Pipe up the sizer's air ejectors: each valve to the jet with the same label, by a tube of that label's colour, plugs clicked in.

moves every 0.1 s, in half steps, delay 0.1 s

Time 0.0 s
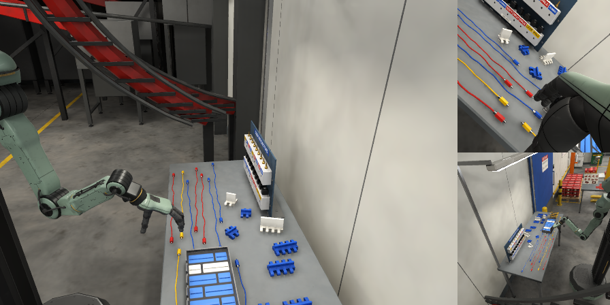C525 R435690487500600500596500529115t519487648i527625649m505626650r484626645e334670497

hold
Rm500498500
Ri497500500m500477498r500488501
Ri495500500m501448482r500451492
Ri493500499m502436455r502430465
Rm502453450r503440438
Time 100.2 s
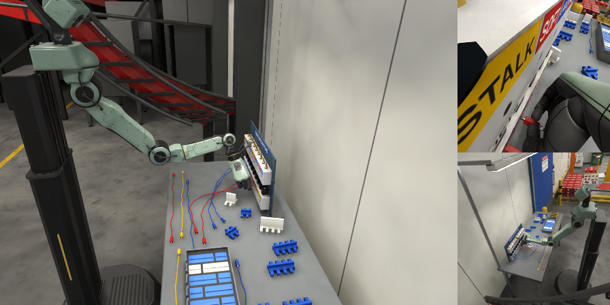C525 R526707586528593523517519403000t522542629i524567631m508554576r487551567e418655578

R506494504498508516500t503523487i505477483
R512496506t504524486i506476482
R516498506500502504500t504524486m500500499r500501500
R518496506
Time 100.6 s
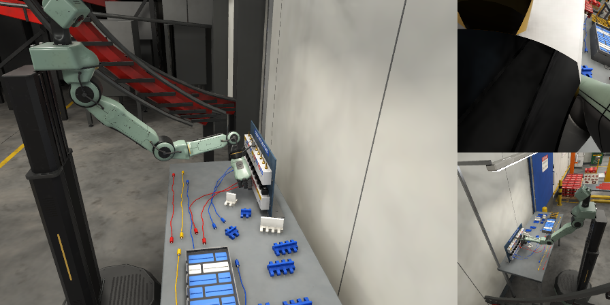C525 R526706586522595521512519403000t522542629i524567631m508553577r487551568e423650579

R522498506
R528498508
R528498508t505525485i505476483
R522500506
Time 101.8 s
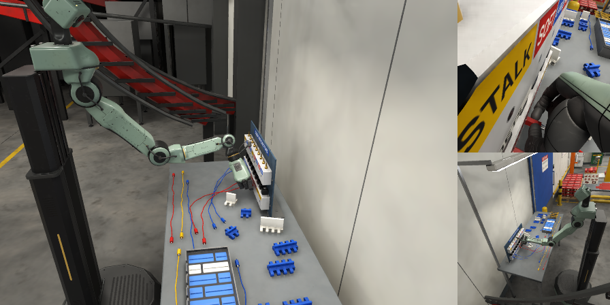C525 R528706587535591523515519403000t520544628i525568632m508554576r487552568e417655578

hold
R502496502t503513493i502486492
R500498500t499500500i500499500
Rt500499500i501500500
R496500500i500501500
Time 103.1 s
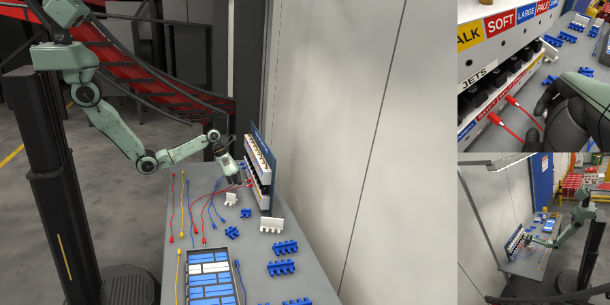C525 R508700591524592532539521410011t521535629i523578630m508551585r487549576e403666575

R397502541500428508500r500500502
R395510537498428506500
R392518534498426502500m500500501r500500501
R390526530498426498500
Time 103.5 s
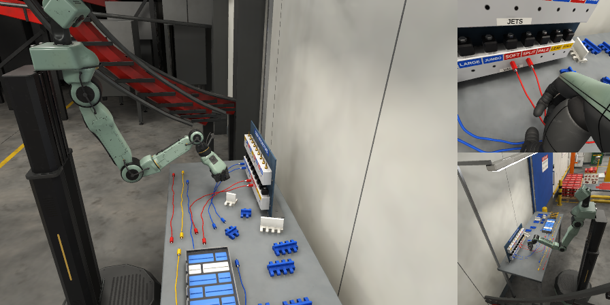C525 R485701601500593537578523442011t522535629i523578630m508552589r487549579e386674570

R388534526498428494500
R388538524500432490500
R392534520500438488500
R402528517500444486500
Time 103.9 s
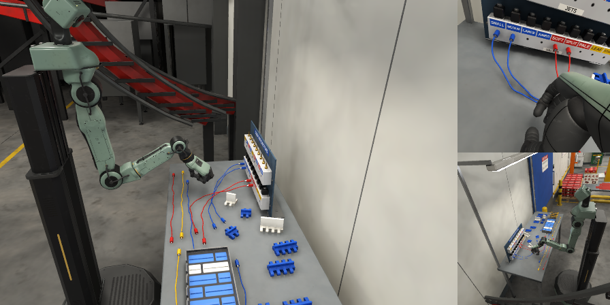C525 R460708606488594531598517489010t522535629i523578630m508552589r487549580e363679562

R426518511502458488500
R450510507502474492500
R476506504502488498500
hold
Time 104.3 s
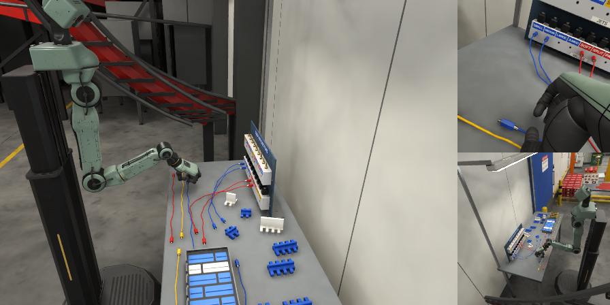C525 R445711608487595528598508516010t522535629i523578630m508552589r487549580e345679556

hold
R500500500500500500500
R498502502
R496512518
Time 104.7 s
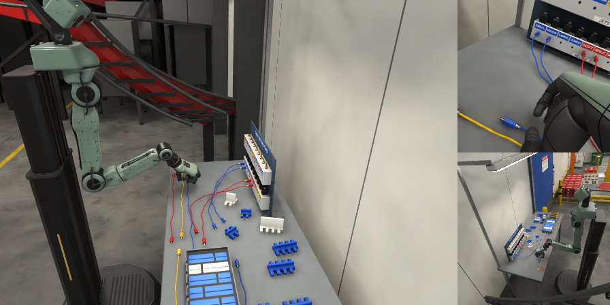C525 R445711609487595528598509516010t522535629i523578630m508552589r487549580e345679556

R494524534
R493530538
R494532534
R496528520
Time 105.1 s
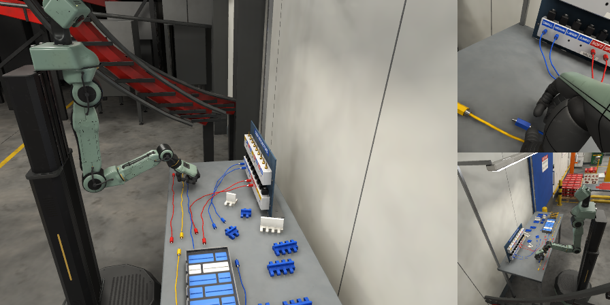C525 R444717616487595528598509516010t522535629i523578630m508552589r487549580e346679555

R498522508
R500514502
R500504500
hold
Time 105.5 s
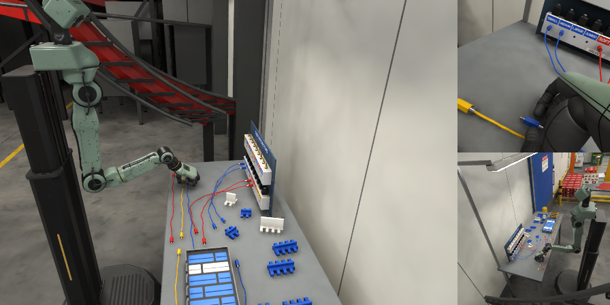C525 R444721617487595528598509516010t522535629i523578630m508552589r487549580e346678555

hold
Rt500503500i500497500
Rt500504500i500495500
Rt500504500
Ri501495500
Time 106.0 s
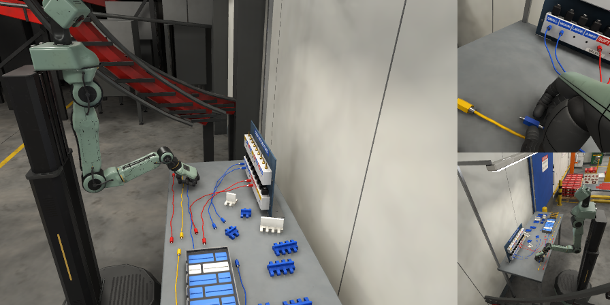C525 R444721617487595528598509516006t522538629i524574631m508552589r487549580e346678555

Ri501495500
Rt500501500i501495500
Rt500502500i500495500
Rt500504500i500495500
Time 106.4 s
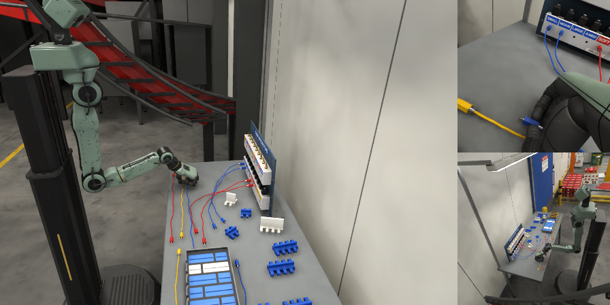C525 R444721617487595528598509516001t522540629i525569631m508552589r487549580e345678555

Rt500501499i500498499
Rt501503498i501497498m500500498r500500498
R500490500t500506497i501495497m500500497r500500496
R500468502i501494498m500500496
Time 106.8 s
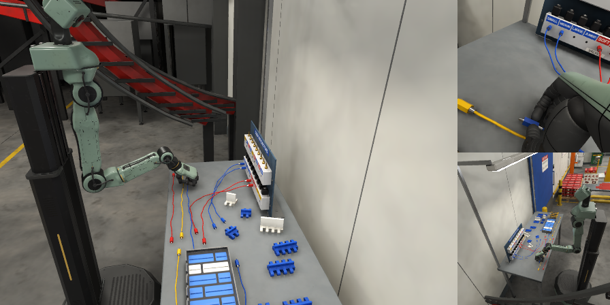C525 R444720617487595528598509516000t523541629i525567631m508552588r487549578e346679555

R490454520498504502500t500507498m500500496r500500496
R467458554496506506500i501493497m500500496r500500497
R453468575494510508500t501507497i501493496m500500496r500500497
R447478579494512506500t501508496i502492495m500500496r500501497
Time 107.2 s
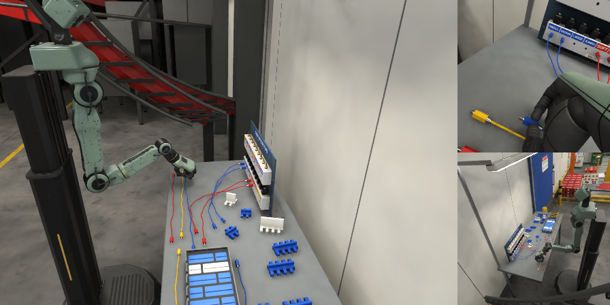C525 R438711627485595526599512511000t522541629i524567632m508552583r487549574e350679556

R443484577496512504500r500501497
R441482573498514502500t501509496i502491495m500501497
R437478569500516498500r500501498
R439476567502518496500t501510495i501490494m500501498
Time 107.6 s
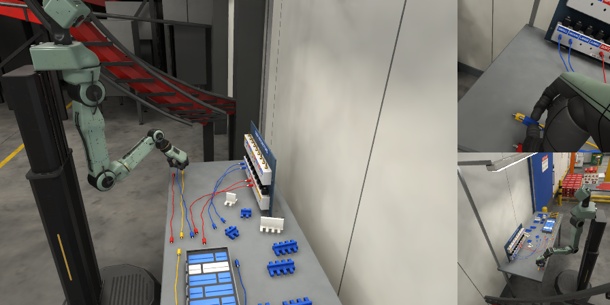C525 R425707643488596525599512499000t523542629i525567631m508553579r487550571e354679559

R461478567506528498500
R493482568510542498500t501511494i502489493m500500498r500501498
R543494549508548500500
R590508519504546504500
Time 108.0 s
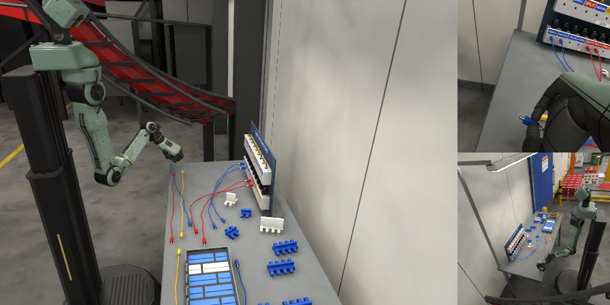C525 R424704657499595532595511471000t523542629i524567631m508554577r487551568e360678571

R614514498504544506500
R618512486504544504500
R616508478504544502500
R614504472504542502500
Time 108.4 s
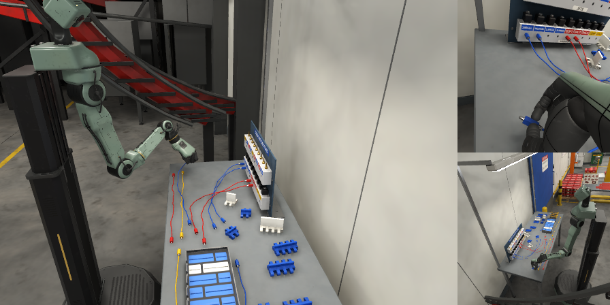C525 R449706655506594534580516442000t523542629i524567631m508553577r487552568e371675583

R613500464502542500500
R611498458502542500500
R609498450502542500500
R605494443502540500500
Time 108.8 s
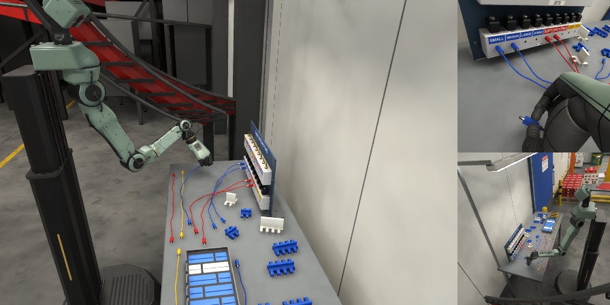C525 R471706647514593533561518422000t523542629i524567631m508553576r487552568e382671589

R601490437502540498500
R597490431500540498500
R591490427500538498500
R585488427500536498500
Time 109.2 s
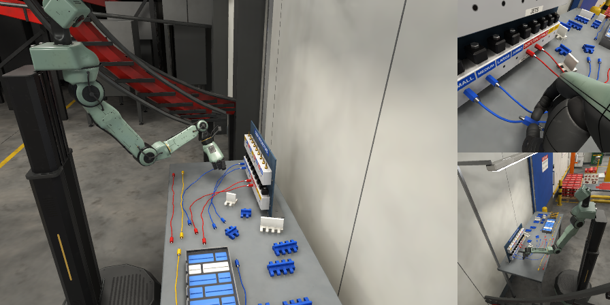C525 R496704631525593527531519407000t523542629i524567631m508553576r487552568e400662593

R577494441500530498500
R571504459500520498500
R558512479500510500500
R546518497500504500500
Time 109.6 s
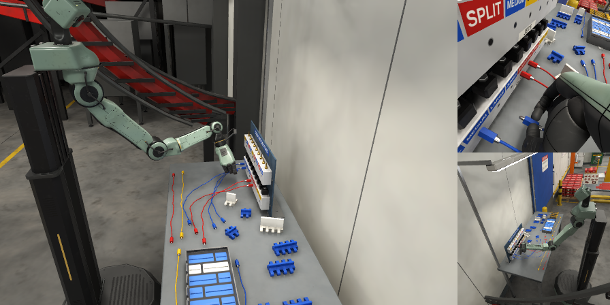C525 R512705621529593523515519403000t523542629i524567631m508553576r487552568e412654593

R528514504
hold
Rt500510495m500501499r500500499
Rt500507497i502492495
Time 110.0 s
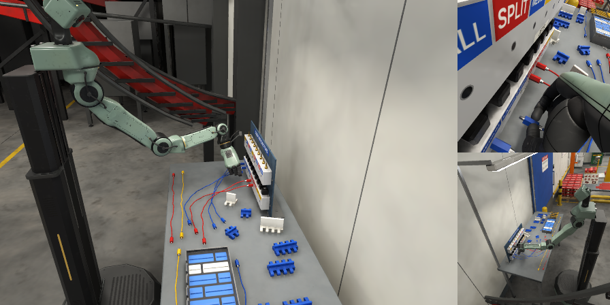C525 R515706621529593523515519403000t523542629i524567631m508553576r487552568e415651594

Rt500505498i501494496
hold
hold
hold
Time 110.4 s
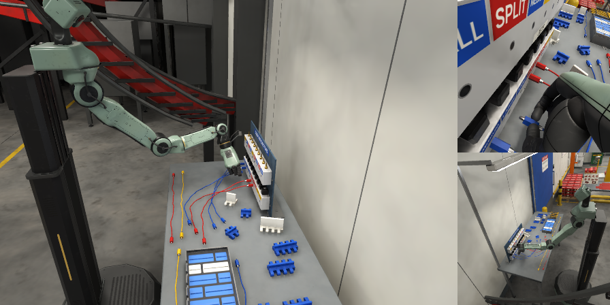C525 R515706621530593523515519403000t522541629i524567631m508554576r487551567e415651594

R512500500
R522500500500498502500
R522498502
R518498502
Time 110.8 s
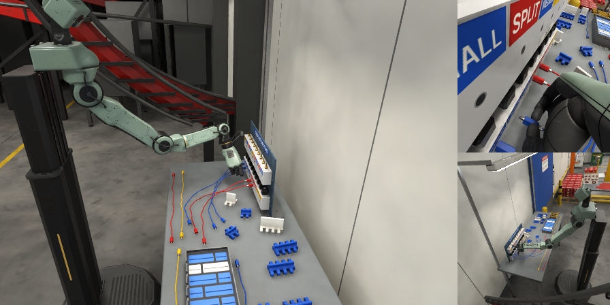C525 R518706621529593523516519403000t522541629i524567631m508554576r487551567e417649595

R514498502
R510498502
R506500502
Ri502493496
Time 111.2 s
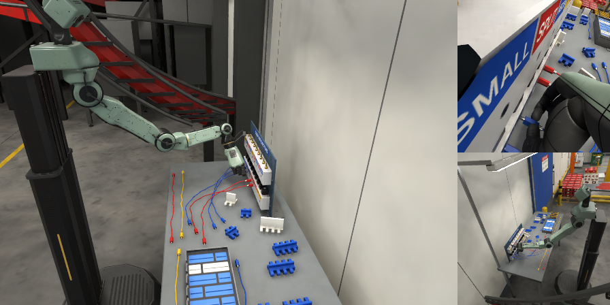C525 R521707622528593523516519403000t522541629i524567631m508554576r487551567e420646596

Rt501507497i502492495
Rt501508496i502491494
Rt501509496i501490494
Rt502510495i502489493
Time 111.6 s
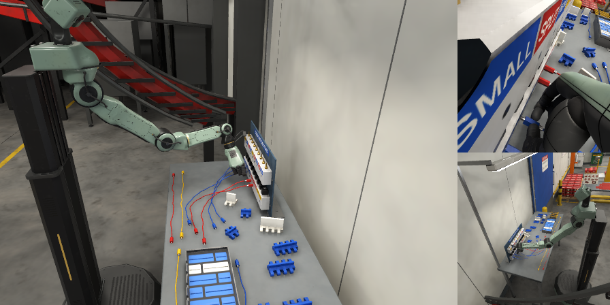C525 R521707622528593523516519403000t522541629i525567631m508554576r487551567e420646596

R502498500t502511495
Rt502512495i503488493
R504496502498502504500t503519490i504481488m500499501r500500501
R504492504498506512500t504524486i504476483
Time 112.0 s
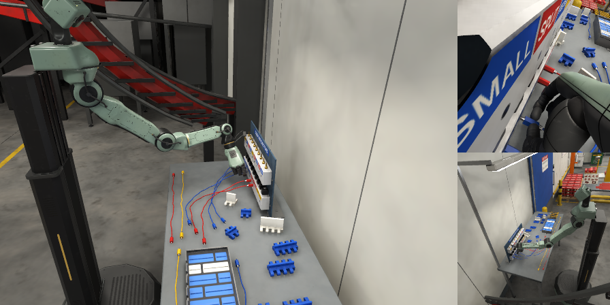C525 R521707621527594522515519403000t522542629i526567631m508554576r487551567e421645596

R508492506498506512500t504524485
R512496504t505525485i506475482
R516498504m500501499
R520498506r500500499
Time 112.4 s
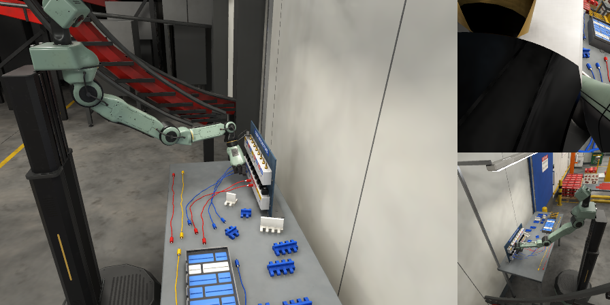C525 R521706622523595521511519402000t521542629i524567631m508554576r487552568e426638599

R524498506
R526498506
R522498506
R520498506
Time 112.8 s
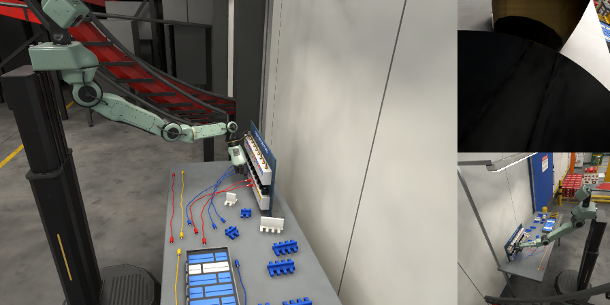C525 R523706622522595521511519402000t520543628i524568632m508554576r487551567e429634600

R518500506502498494500
R510500504504498486500
R504500502504500480500
R500500500502500478500
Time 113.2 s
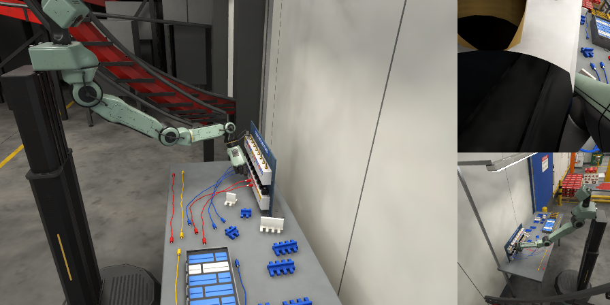C525 R523706622530593522513519403000t520543629i524567632m508554576r487551567e423642597

R500498500502500484500
R502496500502500492500
hold
hold
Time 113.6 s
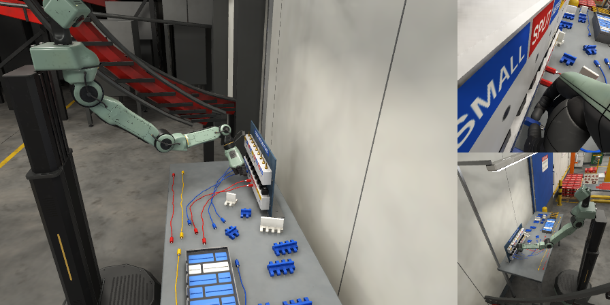C525 R523706622536590523514519403000t520543629i524567632m508554576r487551567e419647596

R502496502t504517491i504483489
R500498500t501504498i501496498
Rt500499500i500501500
R496500500
R484498498t500499500i500501500
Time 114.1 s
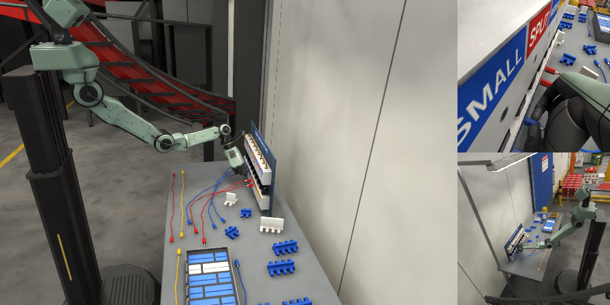C525 R523706622537590523514520403000t520542629i524568632m508554576r487551567e419647596

R472492496t500498500i500501500
R460474497500498500500t500496500i500504500
R450460501500494500500t501493500i499508499m500499505r500498505
R434470519498478504500t501491500i499510498m500498509r500498506
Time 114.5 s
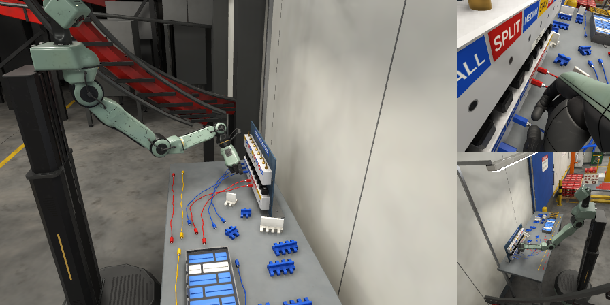C525 R516702622537590524515520403004t520539629i524571632m508554576r487551567e414653594

R415488539498460506500t501495500i499506499m500498509r500499508
R401498547498448508500t501499500m500499508r500499507
R393498545498444506500m500500505r500499506
R387502538496440504500
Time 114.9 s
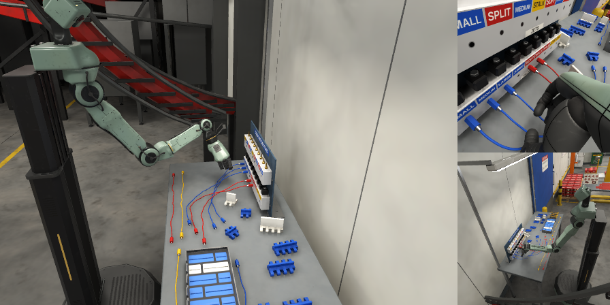C525 R497699630524591532543519412013t522533629i523579631m508552587r487549577e400663590

R382510530494438504500m500501502
R378520522494438502500m500500501r500500501
R378528516494440500500i500500499
R380534508494442498500
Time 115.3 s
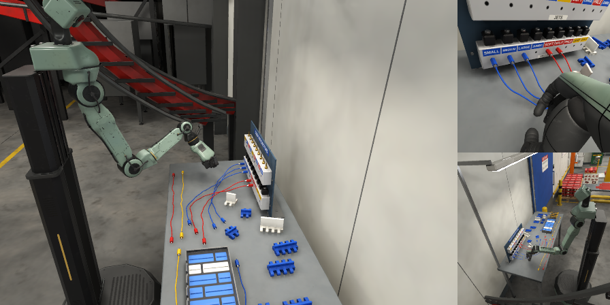C525 R470702636508593535578516439013t522534629i523579631m508552589r487548579e380673581

R382536500496444496500
R386536494496446496500
R394530491496450496500
R414520489498460496500
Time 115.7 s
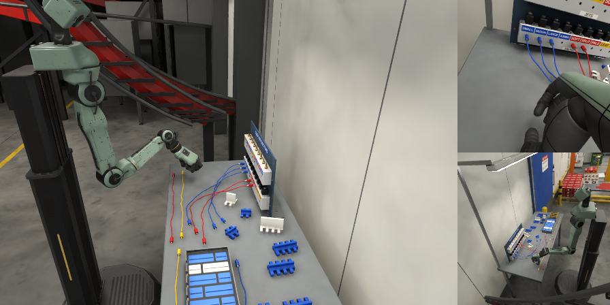C525 R444709636497595532596511475012t522534629i523579630m508552589r487548580e360679565

R440512491498472496500
R468508496500484498500
R490504498
hold
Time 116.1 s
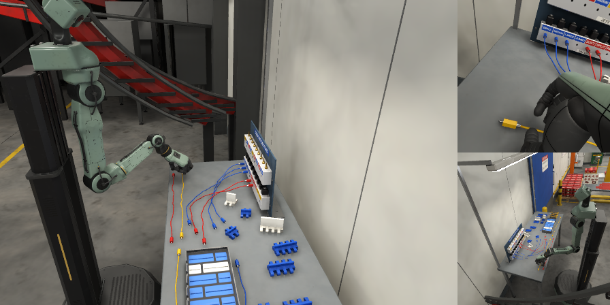C525 R433711635494595530599508493012t522534629i523579630m508552589r487548580e350679554

R500500500
hold
R500508514
R502520532
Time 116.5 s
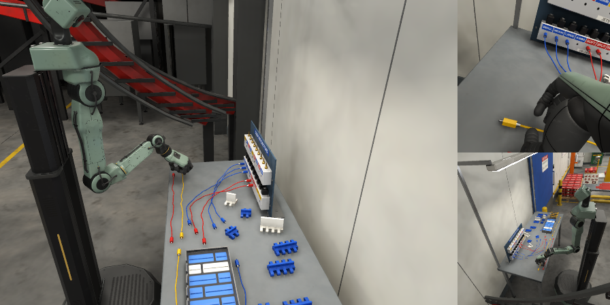C525 R433711635494595530599508492012t522534629i523579630m508552589r487548580e350679554

R503528540
R504532536498502500500
R502530524
R500524510
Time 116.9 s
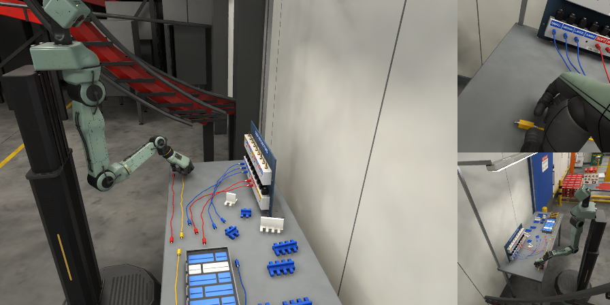C525 R433719643494595529599509491012t522534629i523579630m508552589r487548580e354679558

R500514502502500500500
R500506500
hold
hold
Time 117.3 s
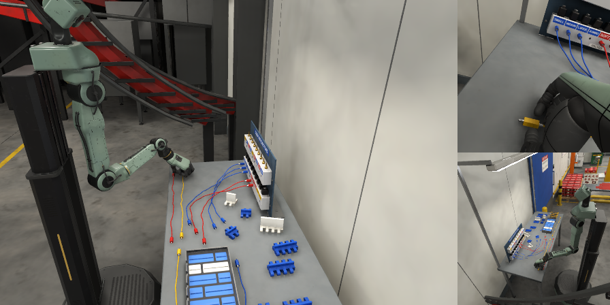C525 R433721644494595530599509492012t522534629i523579630m508552589r487548580e354679558

Rt500502500i500498500
Rt500505500i500496501
Ri500496501
Ri501495500
Ri501494500
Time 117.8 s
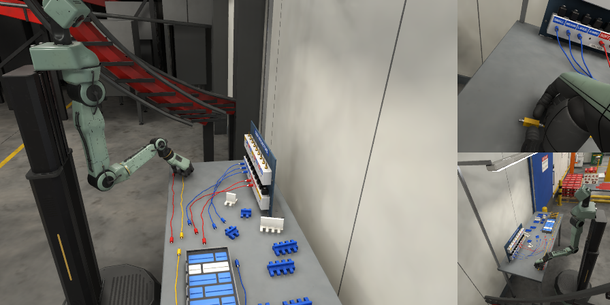C525 R433721644494595530599509492006t522538629i523575631m508552589r487548580e354679558

Rt500501500i501494500
Rt500501500i500495500
Rt500502500i500494500
Rt500499499i500499499
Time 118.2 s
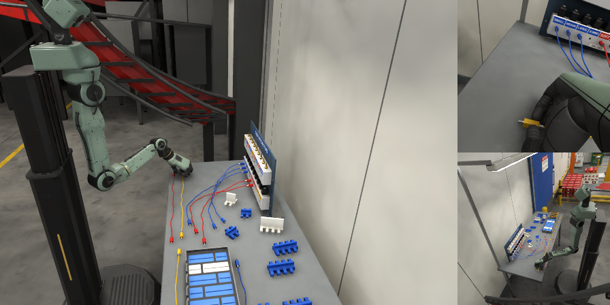C525 R433721644494595530599509492002t522539629i524569631m508552589r487548580e354679558

Rt501503498i501496497m500500499r500500499
R500494500m500500497r500500497
R502472500t501505498i501496498m500500496r500500496
R510452492500502500500t500505498i501495498m500500496
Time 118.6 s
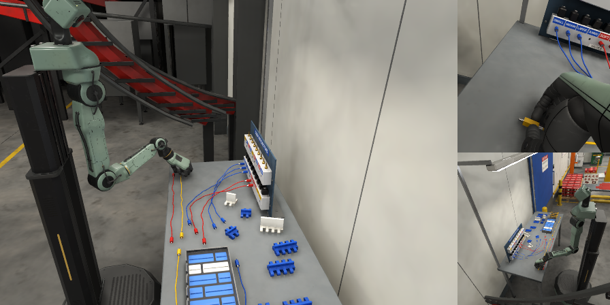C525 R433719644494595530599509492001t523540628i525567630m508552587r487549578e354679558

R534442466500510502500m500500496r500500497
R557442439500518504500m500500496r500500497
R571448417500524504500t500506498i501495498m500500496r500500497
R577452403500526502500t500507498i501494497m500500496r500501497
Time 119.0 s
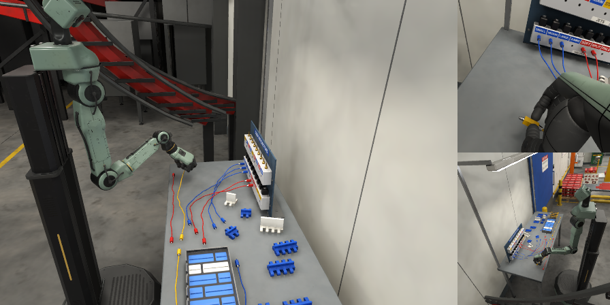C525 R442707634495595531598511482000t523540628i525567630m508552582r487549574e356679560

R571452395500526502500t500508497i501493496m500500496r500501497
R564452389500526502500i501492496r500501497
R556452385500526502500t500509496i502490495m500501498r500501497
R548454381500526500500t500510496r500501498
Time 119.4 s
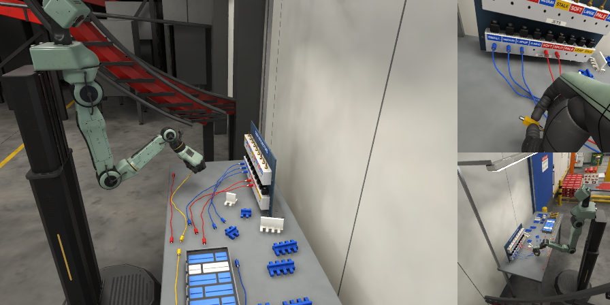C525 R459695608500594533591513462000t523541628i525567631m508553577r487550569e361679563

R540456379500526500500i502489494r500501499
R538458377500528502500t500511495
R540466377500532502500i502488493m500501499r500501499
R550476379500534502500
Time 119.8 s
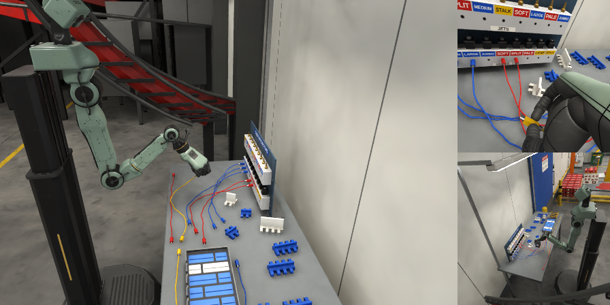C525 R466687584505594534583515446000t522541629i525567631m508553577r487551568e365678562

R564490385500538502500
R578504391500542502500
R589514401500544500500
R597524413500544500500
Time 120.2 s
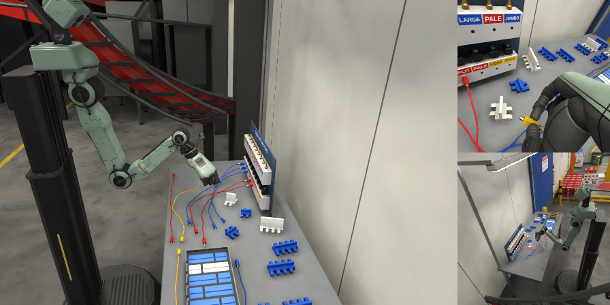C525 R481685559514593533564517425000t523541629i526567631m508554576r487552568e377676560

R599534433500544500500
R601542455502546500500
R594548485500544500500
R586552509500538498500
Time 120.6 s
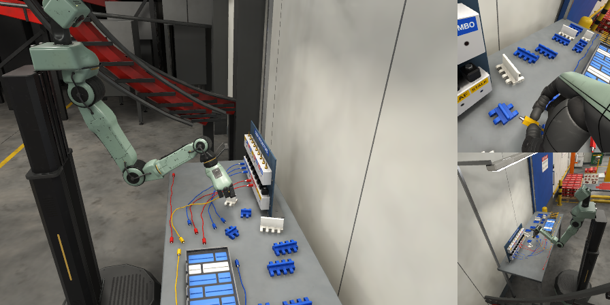C525 R505695546523593529532520408000t523541629i526567631m508554576r487552568e398669558

R578550519498532496500
R572544519498524498500
R560536517498512498500
R550528513
